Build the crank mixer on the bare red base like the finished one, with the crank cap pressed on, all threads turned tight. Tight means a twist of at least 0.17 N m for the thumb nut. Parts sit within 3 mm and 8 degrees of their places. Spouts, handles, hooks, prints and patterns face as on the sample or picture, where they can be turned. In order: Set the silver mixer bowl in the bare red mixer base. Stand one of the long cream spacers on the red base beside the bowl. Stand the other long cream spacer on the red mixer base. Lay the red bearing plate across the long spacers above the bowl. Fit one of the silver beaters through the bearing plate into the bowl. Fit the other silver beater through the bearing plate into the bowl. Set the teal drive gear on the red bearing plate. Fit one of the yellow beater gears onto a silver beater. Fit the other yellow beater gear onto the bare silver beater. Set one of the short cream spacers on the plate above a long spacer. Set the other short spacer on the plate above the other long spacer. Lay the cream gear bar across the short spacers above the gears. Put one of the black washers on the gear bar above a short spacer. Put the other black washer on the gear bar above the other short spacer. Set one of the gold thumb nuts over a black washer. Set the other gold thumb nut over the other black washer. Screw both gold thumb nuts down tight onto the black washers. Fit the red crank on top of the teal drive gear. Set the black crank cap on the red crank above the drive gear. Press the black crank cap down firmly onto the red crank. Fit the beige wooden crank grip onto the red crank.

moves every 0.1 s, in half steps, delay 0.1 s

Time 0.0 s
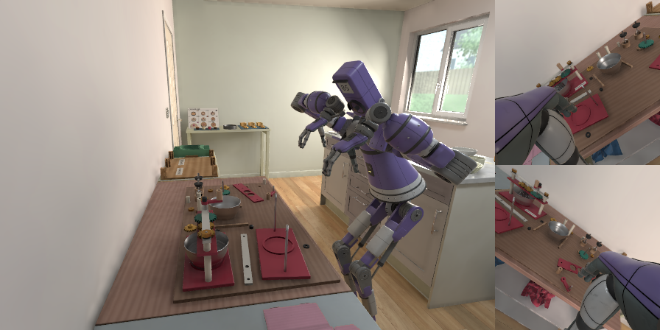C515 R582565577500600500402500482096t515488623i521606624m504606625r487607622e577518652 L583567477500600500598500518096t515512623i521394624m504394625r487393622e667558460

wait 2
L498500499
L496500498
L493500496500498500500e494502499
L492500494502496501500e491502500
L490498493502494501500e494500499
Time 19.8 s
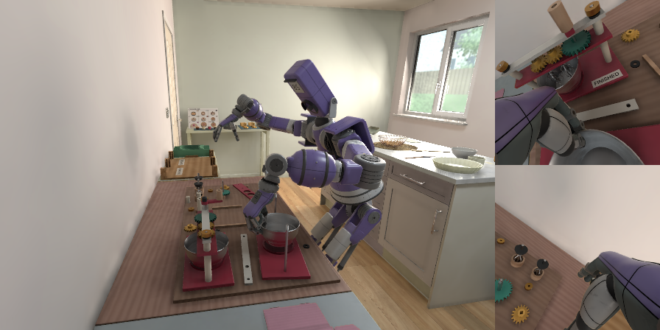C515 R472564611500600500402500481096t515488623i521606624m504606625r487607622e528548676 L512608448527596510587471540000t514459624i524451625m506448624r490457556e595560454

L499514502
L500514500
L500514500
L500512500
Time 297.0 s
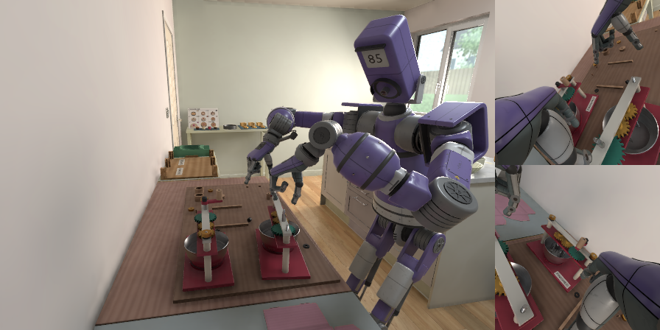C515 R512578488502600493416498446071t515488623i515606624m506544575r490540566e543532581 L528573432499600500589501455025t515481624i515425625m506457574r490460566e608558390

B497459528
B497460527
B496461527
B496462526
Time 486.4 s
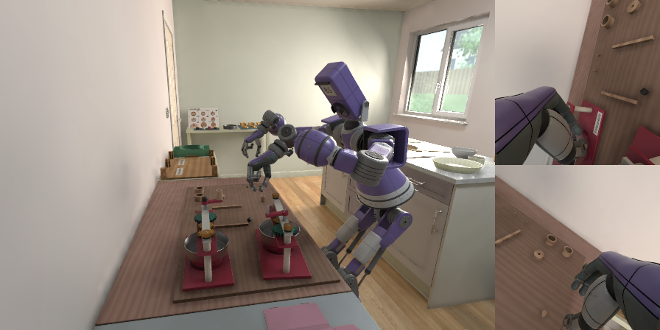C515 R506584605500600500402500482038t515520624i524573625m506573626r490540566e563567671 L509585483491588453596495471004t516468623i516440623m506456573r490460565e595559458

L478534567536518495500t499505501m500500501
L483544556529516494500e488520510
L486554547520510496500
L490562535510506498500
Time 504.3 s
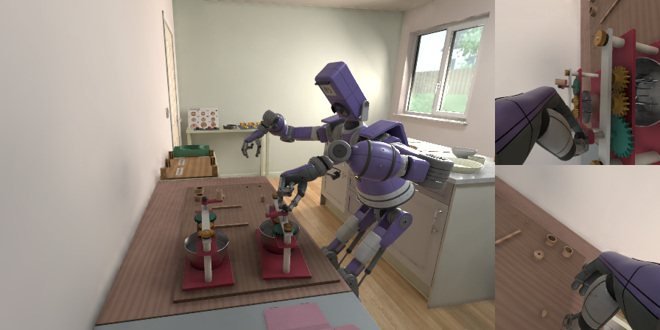C515 R506584605500600500402500482038t515520624i524573625m506573626r490540566e563567671 L530581435464572440587502450004t516466625i516440626m506456566r490458558e640557445

L498502499
L498504499
L501506498
L501504498
hold
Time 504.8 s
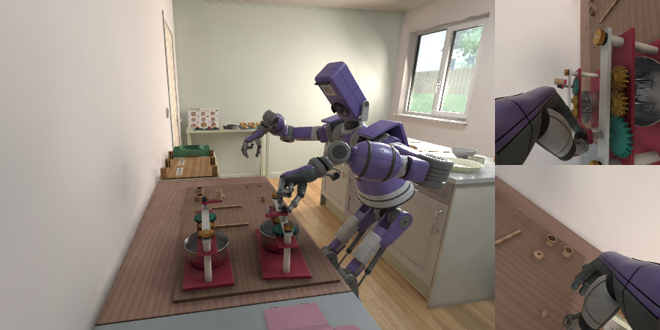C515 R506584605500600500402500482038t515520624i524573625m506573626r490540566e563567671 L530582434464571440587502450004t516466625i516440626m506456566r490458558e640557445

hold
L500504500
L500506500
hold
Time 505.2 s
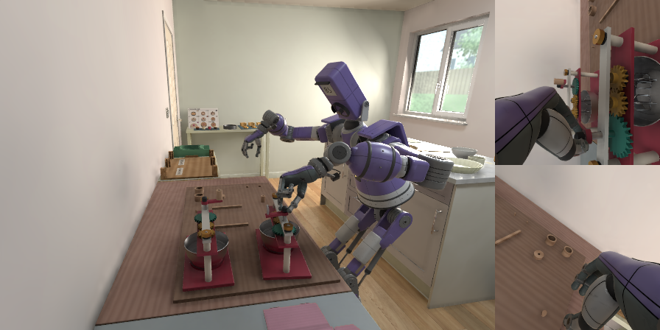C515 R506584605500600500402500482038t515520624i524573625m506573626r490540566e563567671 L529582434464571440587502450004t516466625i516440626m506456566r490458558e640557445

hold
Lt502495499i501506499
Lt500498500i500502500
Lt500501500i500499500
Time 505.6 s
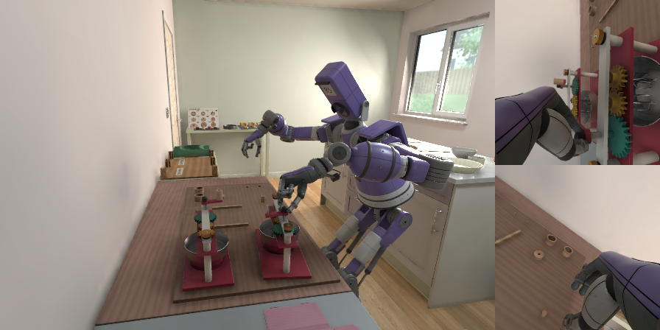C515 R506584605500600500402500482038t515520624i524573625m506573626r490540566e563567671 L530582434464571440587502450004t516467625i515440626m506456566r490458558e640557445

Lt500501500
Lt500502499i500498499
Lt501502500i500497500
Lt500506500i499494500m500500501r500500501
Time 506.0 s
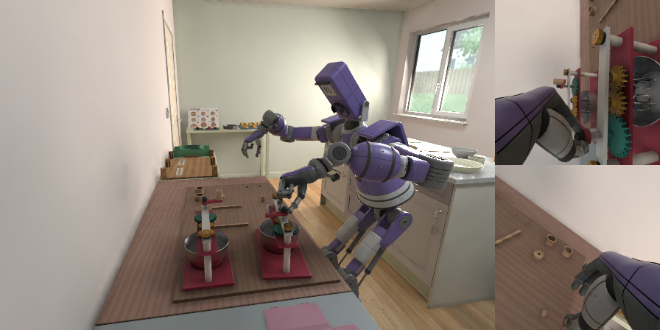C515 R506584605500600500402500482038t515520624i524573625m506573626r490540566e563567671 L530582434464571440587502450007t516469624i515438626m506456566r490458558e640557445

Lt500506500i500492500m500500502r500501504
Li499493499m500499504r500501505
Li500498500m500499504r500501505
L500496500i500501500m500500502r500501504
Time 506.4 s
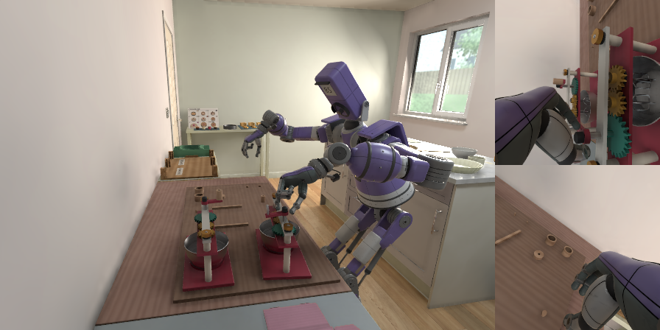C515 R506584605500600500402500482038t515520624i524573625m506573626r490540566e563567671 L530582434464572440587502450017t516475624i515430625m506455570r490459563e640557445

L500480500t499500500m500500502
L500464500m500500502
L498460499503498499500
L499470497506498496500m500500502
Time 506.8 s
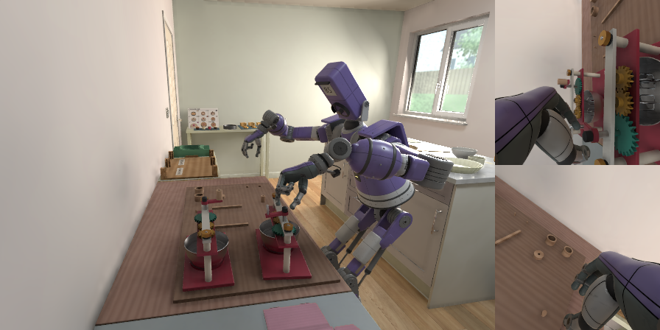C515 R506584605500600500402500482038t515520624i524573625m506573626r490540566e563567671 L530577434464572440587502451017t515475624i515431626m507456572r490460566e638557445

L497480496512496493500
L497490496518494491500m500501501
L497494496521492493500m500501501
L497494496521492493500
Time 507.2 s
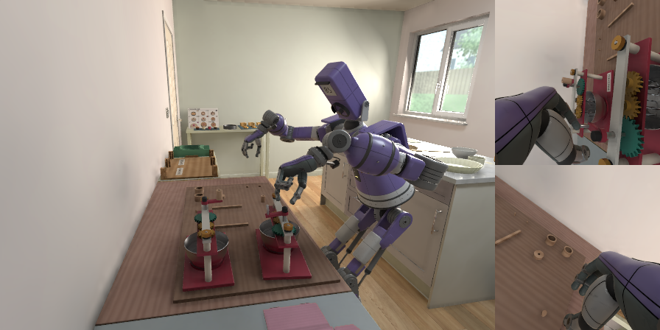C515 R506584605500600500402500482038t515520624i524573625m506573626r490540566e563567671 L529575434470579446589503454016t515475624i515431626m507456574r490460566e635558445

L497494496522492491500
L497494496521492488500
L498494495521492488500
L498494495521494490500e476496504
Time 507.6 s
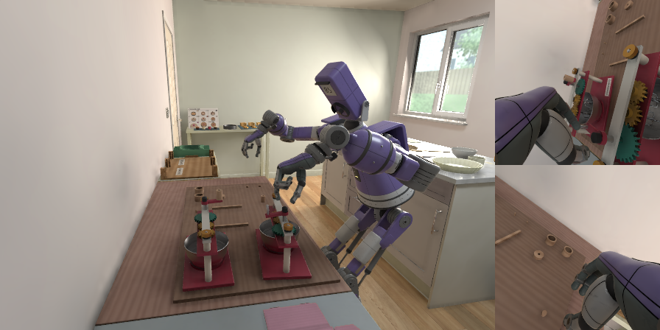C515 R506584605500600500402500482038t515520624i524573625m506573626r490540566e563567671 L529574433478588458591503459016t515475624i515431626m507457574r490460566e629559446

L498494495522492491500
L497494496522492491500
L497496496521492490500
L497496496521492490500
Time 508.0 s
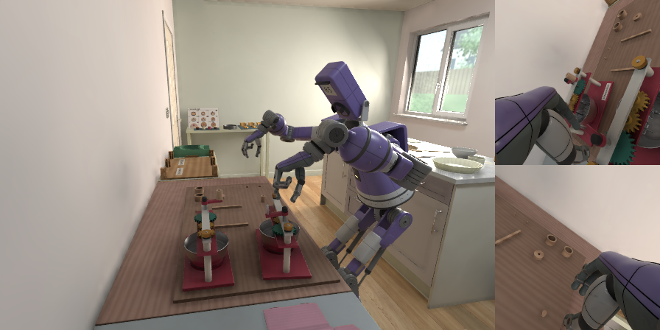C515 R506584605500600500402500482038t515520624i524573625m506573626r490540566e563567671 L529573433487596473594503465016t515475624i515431626m507457574r490460566e622558447

L498496495522492491500
L498496495522492491500
L496494494522492491500
L496496494521494490500
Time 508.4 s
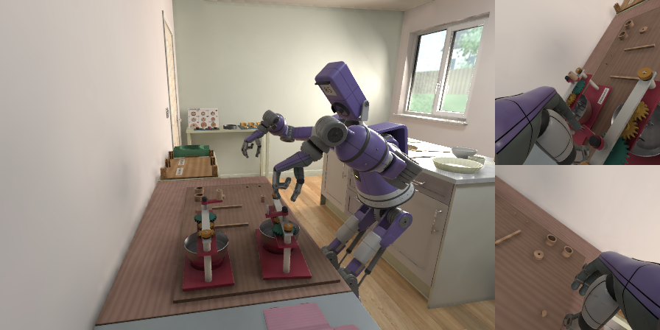C515 R506584605500600500402500482038t515520624i524573625m506573626r490540566e563567671 L529572432495599489596502471016t515475624i515431626m507457574r490460566e616557449

L498496495518494491500
L500498496514494494500
L499498497509496495500
hold
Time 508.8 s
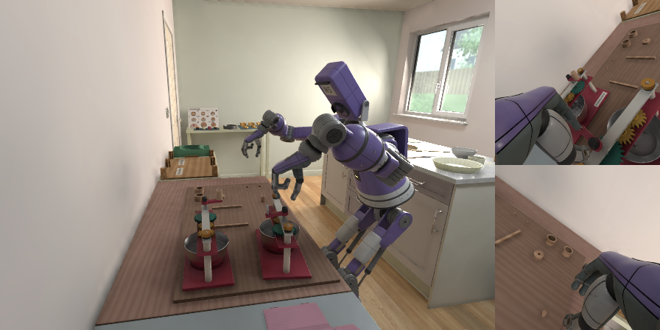C515 R506584605500600500402500482038t515520624i524573625m506573626r490540566e563567671 L529571432500600500597500475016t515475624i515431626m507457574r490460566e611556450

L500500500500500500500
L500500500
Lt501500500
Lt515494500i500489501m499500505r500500502
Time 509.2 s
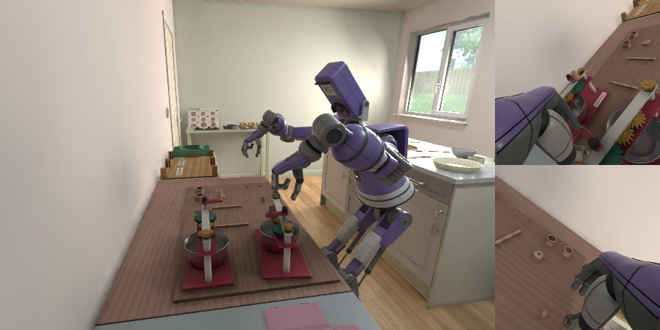C515 R506584605500600500402500482038t515520624i524573625m506573626r490540566e563567671 L529571432500600500597500474016t515475624i515431626m507457574r490460566e611556450

Lt539477493i501467497m498489532r500501516
Lt549457477i506442484m496446551r497475547
Lt534444462i509446477m497403527r494424546
Lt501443456i508466480m500405491r493403515
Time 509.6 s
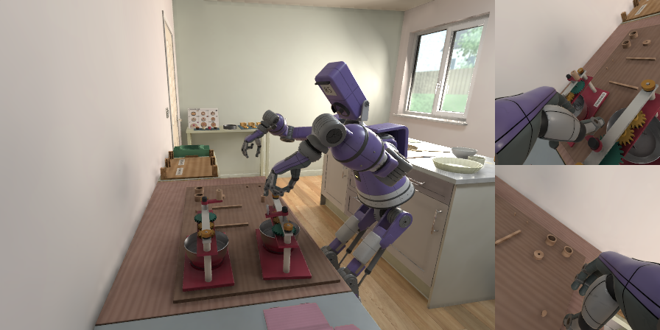C515 R506584605500600500402500482038t515520624i524573625m506573626r490540566e563567671 L529571432500600500597500475031t569434603i520375613m503402627r487432616e611556450

Lt489464472i506486489r496424482
Lt490483486i503493493m502489492r499474486
Lt496498499i498507507m500507506r500495496
Lt497513509i491537523m499547521r501520512
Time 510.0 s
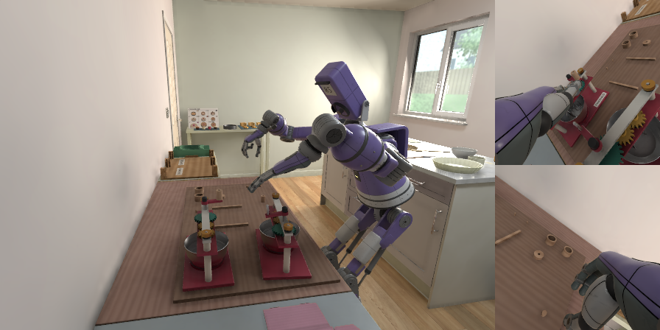C515 R506584605500600500402500482038t515520624i524573625m506573626r490540566e563567671 L529571432500600500597500474026t559398575i525361602m504354609r483362604e611556450

Lt490529514i491570526m500588501r504570511
Lt479541508i496572514m502587467r507593477
Lt469542496i500555499m503552453r506569452
Lt477530494i501527496m502516470r503526455
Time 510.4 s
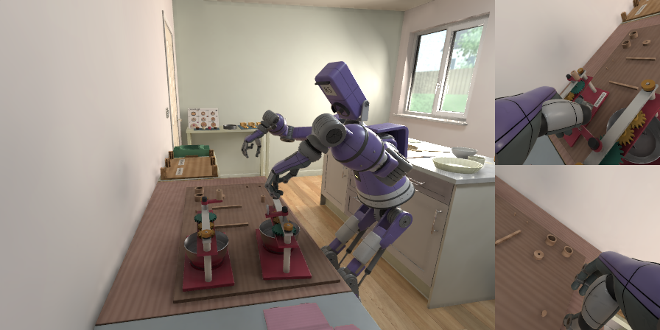C515 R506584605500600500402500482038t515520624i524573625m506573626r490540566e563567671 L529571432500600500597500475000t536438586i517442627m506453589r489457588e611556450

Lt487514495i500508498r501503480
Lt494503496i501504499m500501494r500500493
L500502500t497502498m500500495
L500514500
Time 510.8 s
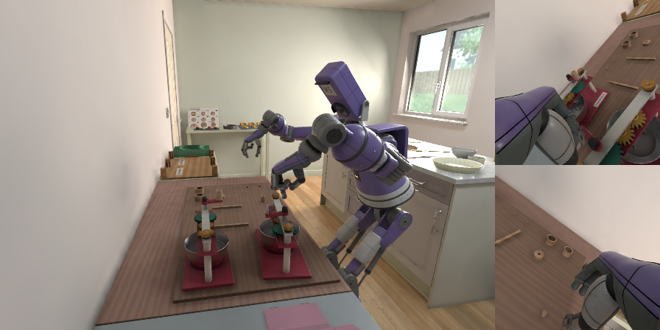C515 R506584605500600500402500482038t515520624i524573625m506573626r490540566e563567671 L529572432500600500597500475000t523454581i517451625m506456575r490460567e611556450

L501526498t499502500
L501532498t499501500
L501530498
L502524501
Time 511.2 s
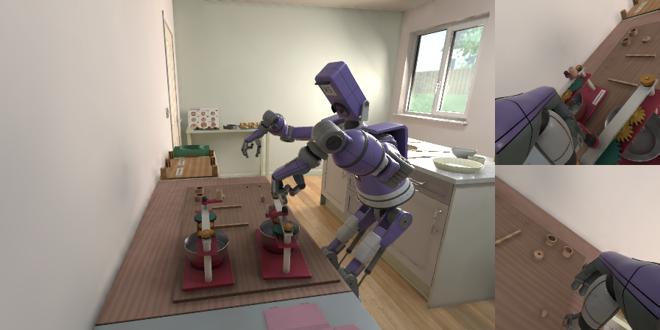C515 R506584605500600500402500482038t515520624i524573625m506573626r490540566e563567671 L529577432500600500597500475000t521456581i518452625m506456574r490460566e613558450

L502518501
L500518500
L500524500i499498501
L501530498
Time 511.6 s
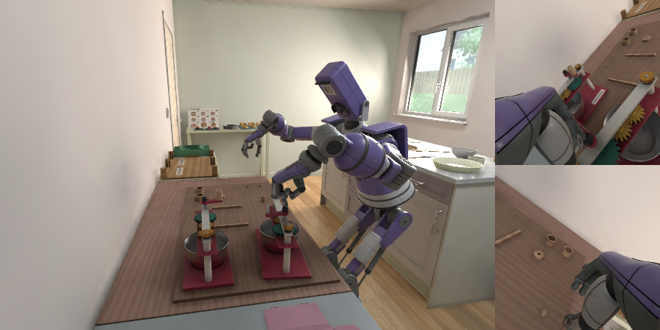C515 R506584605500600499402500482038t515520624i524573625m506573626r490540566e563567671 L529578432498600500597501475000t521456580i518455624m506456574r490460566e614559449

L501536498
Li499497501
hold
hold
L504532495
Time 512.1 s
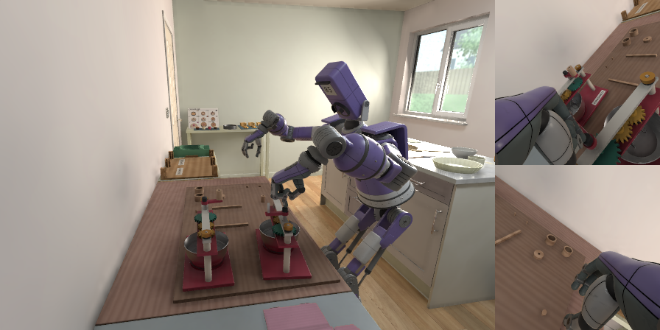C515 R507584605500600499402500482038t515520624i524573625m506573626r490540566e564567671 L528579432498600500597502475000t521456580i518456623m506456574r490460566e614559449

L504520495i499496502
L504508497i499495502
L502494496i499494502
L501480498i499496501
L500468500i499496501e490480502
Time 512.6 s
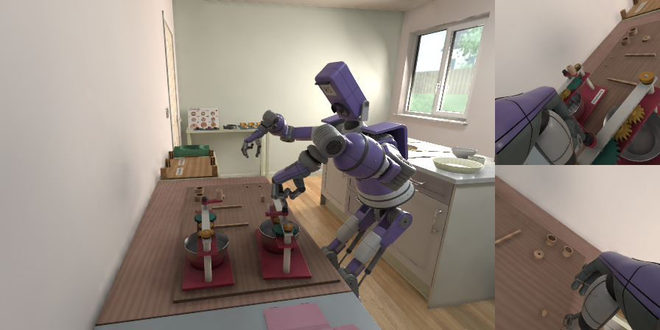C515 R506585605500600500402500482038t515520624i524573625m506573626r490540566e563567671 L529578432500600500597500475000t521456580i517450625m506456574r490460566e613558450

L499466502i500501500
L500478500i500503499
hold
hold
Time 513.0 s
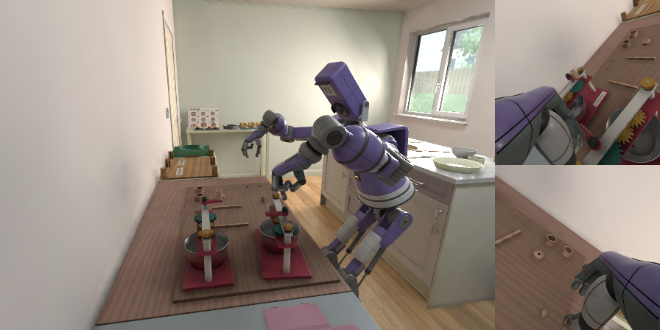C515 R506584605500600500402500482038t515520624i524573625m506573626r490540566e563567671 L529572432500600500597500474000t521456580i517452625m506456574r490460566e612556450

hold
L500486500
L500474500
L500478500
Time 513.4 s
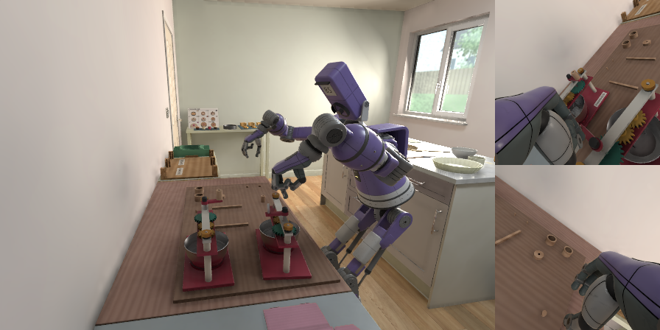C515 R506584605500600500402500482038t515520624i524573625m506573626r490540566e563567671 L529570432500600500597500475000t521456580i517453624m506456574r490460566e611555450

hold
hold
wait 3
Lt500500508i499492503m500500504
Lt498508529i500472505m499497521
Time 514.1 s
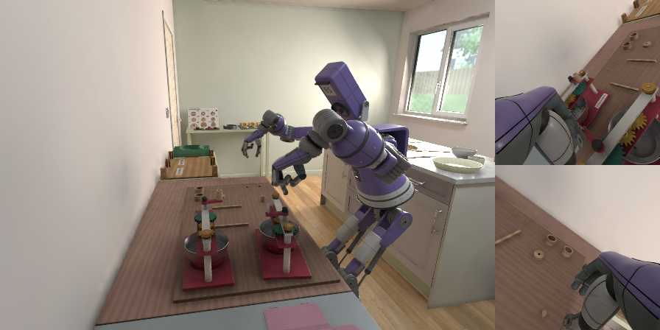C515 R506584605500600500402500482038t515520624i524573625m506573626r490540566e563567671 L529568432500600500597500474000t521456583i517451625m506456575r490460566e610554451

Lt495532542i502458503m498475542
Lt495550532i504455497m500452542
Lt497544513i506469495m501444526
Lt499527499i505484496m502465507
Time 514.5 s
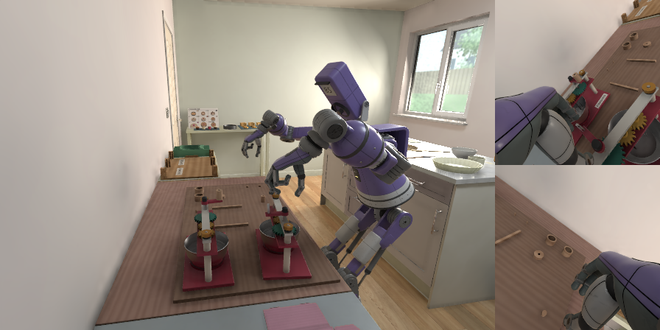C515 R506584605500600500402500482038t515520624i524573625m506573626r490540566e563567671 L529569432500600500597500474067t516495625i519404627m505421622r490460566e610554451

Lm501482501
Lm500494500
Lm500497500
hold
L500500504t500491502i500507502m500502500
